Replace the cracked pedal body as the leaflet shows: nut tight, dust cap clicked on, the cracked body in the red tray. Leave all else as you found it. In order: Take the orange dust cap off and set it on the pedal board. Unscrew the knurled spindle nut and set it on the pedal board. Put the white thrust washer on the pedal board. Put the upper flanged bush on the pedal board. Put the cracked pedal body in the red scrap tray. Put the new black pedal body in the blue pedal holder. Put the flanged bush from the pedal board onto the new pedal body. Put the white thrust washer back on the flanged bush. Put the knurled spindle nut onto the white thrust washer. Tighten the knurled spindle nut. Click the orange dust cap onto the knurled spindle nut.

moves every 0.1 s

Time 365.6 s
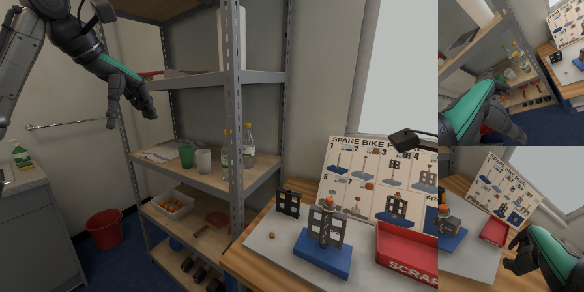C517 R595560312503600502573497569011t515528625i515565625m506543574r490540566l479539560e619531217 L449510354501600501460501409096t515512623i521394624m504394625r487393622l472396602e404532300 E524510

B537536532
B534533529
B530530527
B527527523
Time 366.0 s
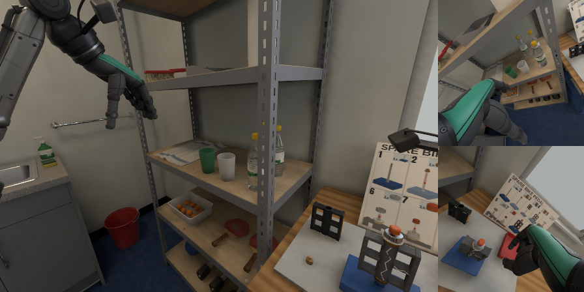C517 R595560312503600501573497569011t515528625i515565625m506543574r490540566l479539560e618530218 L449510354501600501460501409096t515512623i521394624m504394625r487393622l472396602e404532301 E524510

B523522520
B518517516
B513512511
B508508506
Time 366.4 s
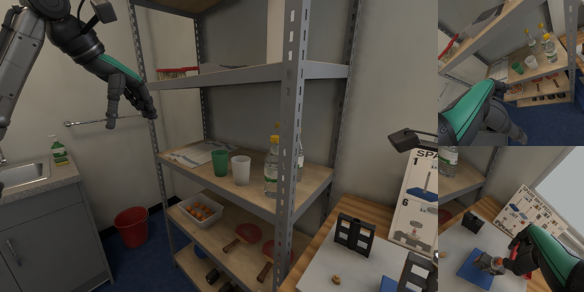C517 R595560312503600501573497569011t515528625i515565625m506543574r490540566l479539560e618530220 L449510354501600501460501409096t515512623i521394624m504394625r487393622l472396602e402532301 E524510

hold
hold
hold
hold
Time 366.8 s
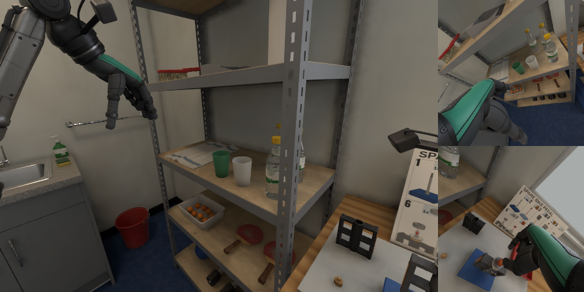C517 R595560312503600502573497569011t515528625i515565625m506543574r490540566l479539560e617531222 L449510354501600501460501409096t515512623i521394624m504394625r487393622l472396602e402532303 E524510

hold
hold
hold
hold
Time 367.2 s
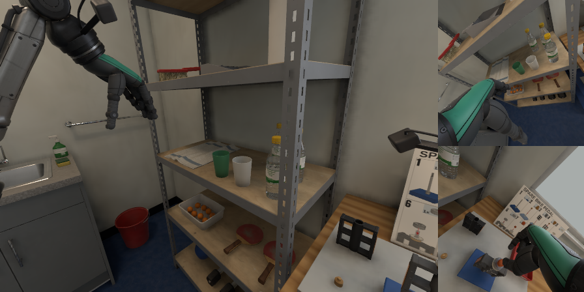C517 R595560312503600502573497569011t515528625i515565625m506543574r490540566l479539560e618531221 L449510354501600501460501409096t515512623i521394624m504394625r487393622l472396602e402532302 E524510

hold
E489505
E464515
E430529
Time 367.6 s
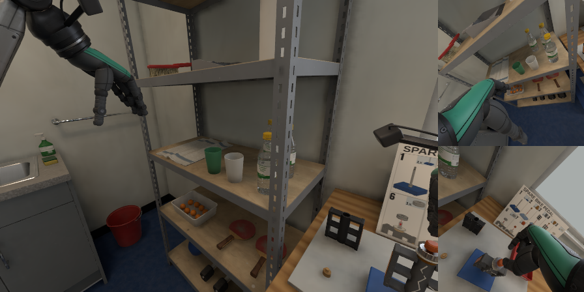C519 R588559318503600502568497574011t515528625i515565625m506543574r490540566l479539560e618530230 L440509350501600501466501406096t515512623i521394624m504394625r487393622l472396602e397531295 E520512

E396542
E372552
E362557
E369554
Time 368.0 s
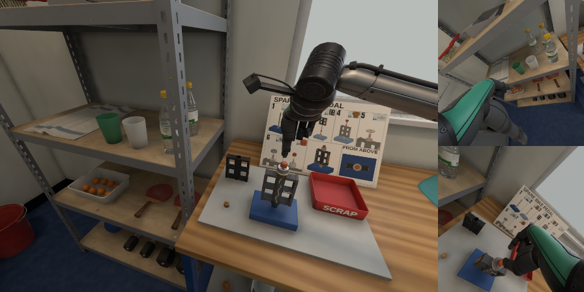C531 R532554352501600503524497597011t515528625i515565625m506543574r490540566l479539560e601525288 L388504307500600501516501401096t515512623i521394624m504394625r487393622l472396602e376526239 E491524

E390545
E425531
hold
hold
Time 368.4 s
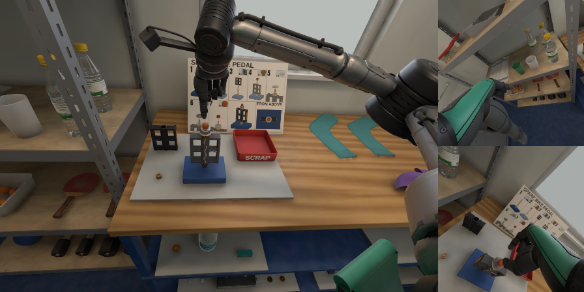C538 R492552357500600503492497600011t515528625i515565625m506543574r490540566l479539560e577523318 L368502270500600501546501411096t515512623i521394624m504394625r487393622l472396602e378524201 E473531

hold
hold
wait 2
R501500499
R503503497
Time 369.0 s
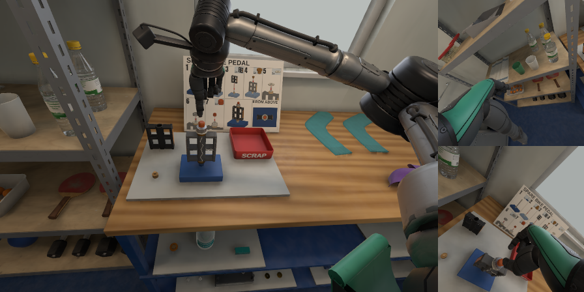C538 R490552357500600503491497600011t515528625i515565625m506543574r490540566l479539560e576522319 L367502269500600501547501412096t515512623i521394624m504394625r487393622l472396602e379524200 E472532

R505505495
R506506494
R505505494500500501500
R503503496499501501500
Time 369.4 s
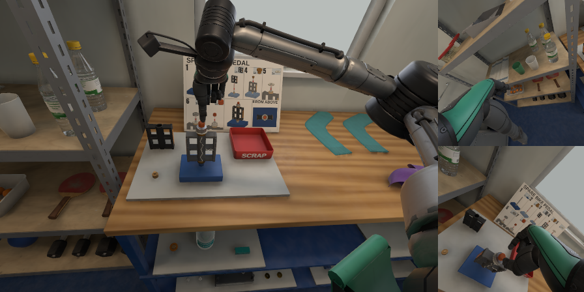C538 R492554355499600503491497600011t515528625i515565625m506543574r490540566l479539560e578524318 L367502269500600501547501412096t515512623i521394624m504394625r487393622l472396602e379524200 E472532

R501501498
hold
R500500500500499500500
hold
hold
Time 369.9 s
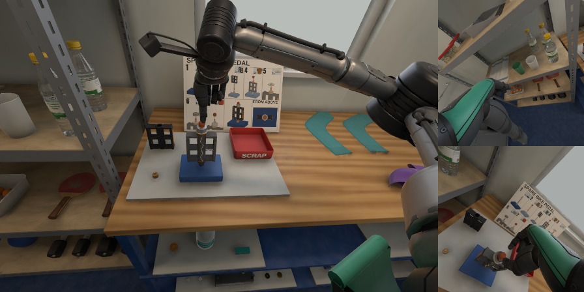C538 R493554354499600503491497600011t515528625i515565625m506543574r490540566l479539560e579524318 L367502269500600501547501412096t515512623i521394624m504394625r487393622l472396602e379524200 E472532

hold
R500501500
R500503501
R500505501
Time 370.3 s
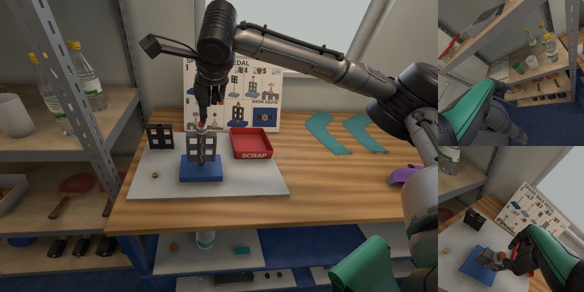C538 R493555355499600503491497600011t515528625i515565625m506543574r490540566l479539560e579524318 L367502269500600501547501412096t515512623i521394624m504394625r487393622l472396602e379524200 E472532

R500506501
R500506500
R500505500
R500505500
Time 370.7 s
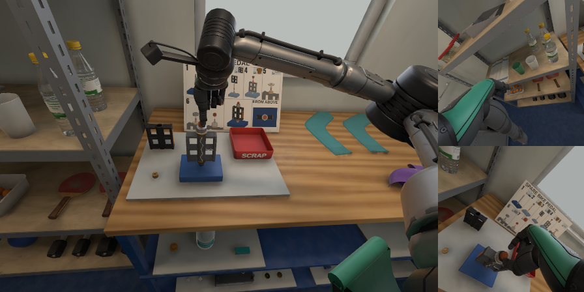C538 R492557355499600503491497600011t515528625i515565625m506543574r490540566l479539560e579525318 L367502269500600501547501412096t515512623i521394624m504394625r487393622l472396602e379524200 E472532

R501506500
R501506500
R500506500
R500506500
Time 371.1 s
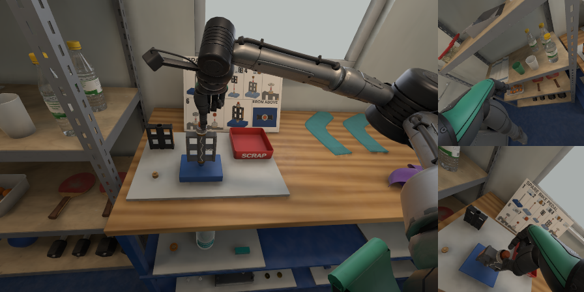C538 R493560355499600503491497600011t515528625i515565625m506543574r490540566l479539560e580526318 L367502269500600501547501412096t515512623i521394624m504394625r487393622l472396602e379524200 E472532

R500506500
R500505500t500501499
R500499500
hold
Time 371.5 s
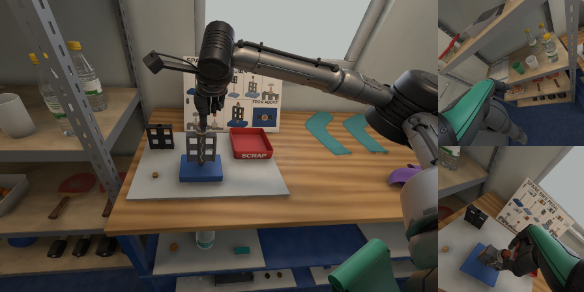C538 R493560355499600502491497600010t515529624i515565625m506543574r490540566l479539560e580527318 L367502269500600501547501412096t515512623i521394624m504394625r487393622l472396602e379524200 E472532

hold
hold
hold
Rt501501500
hold
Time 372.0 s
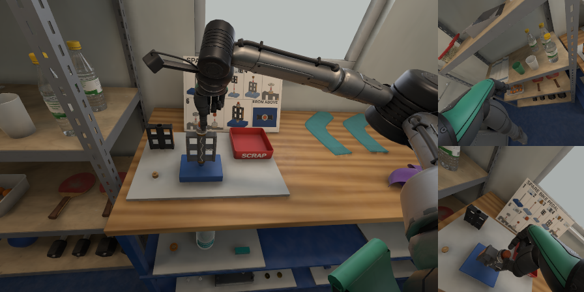C538 R493561355499600503491497600011t515528624i515565625m506543574r490540566l479539560e580526318 L367502269500600501547501412096t515512623i521394624m504394625r487393622l472396602e379524200 E472532

hold
R500500500t501501501
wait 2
Rt501501500
hold
R500501500
R500502499501500499500
R500503499
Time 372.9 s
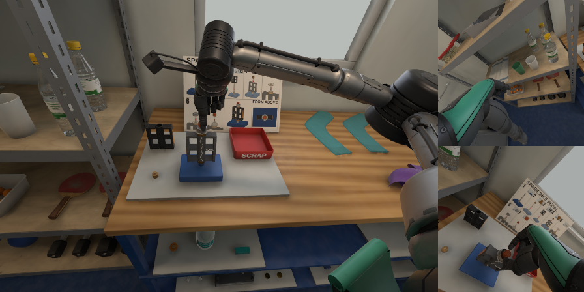C538 R493561355500600503491497600010t515529625i515565625m506543574r490540566l479539560e580526318 L367502269500600501547501412096t515512623i521394624m504394625r487393622l472396602e379524200 E472532

R499504499
R500500500
hold
hold
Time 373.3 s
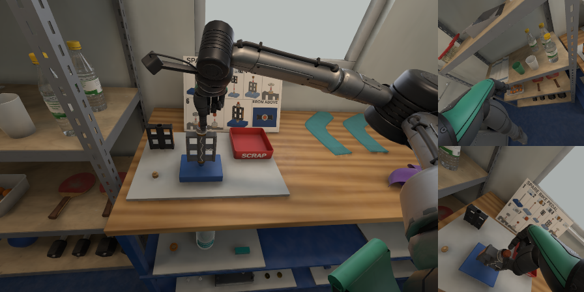C538 R493561355500600503491497600010t515529625i515565625m506543574r490540566l479539560e579526318 L367502269500600501547501412096t515512623i521394624m504394625r487393622l472396602e379524200 E472532

Rt500500499
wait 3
Rt501500500
hold
hold
R499498498t500503500i500496500
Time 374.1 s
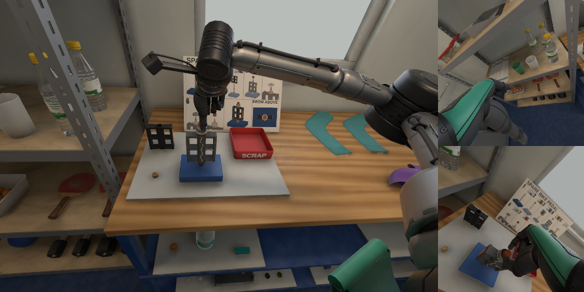C538 R493561355500600503491497600010t515529624i515565625m506543574r490540566l479539560e579526318 L367502269500600501547501412096t515512623i521394624m504394625r487393622l472396602e379524200 E472532

R498496496
R498496496500500501500t500503501i501495500
R499499498t500503500i501495500
Rt500503501i500499500
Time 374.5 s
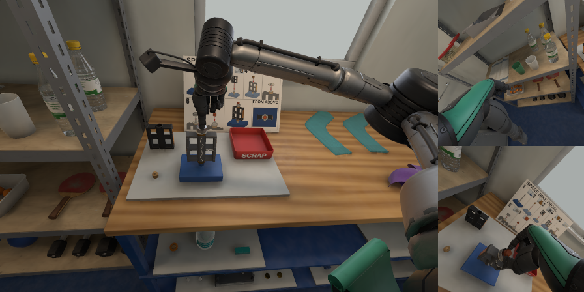C538 R492560353499600503491497600005t515532624i516562626m506543574r490540566l479539560e579526318 L367502269500600501547501412096t515512623i521394624m504394625r487393622l472396602e379524200 E472532

R500500500t500504500
Rt501517494i503480492m500500498r500500499l500500499
Rt504534483i507463481m500500497r500500497l501500497
Rt507545472i511453468m500500497
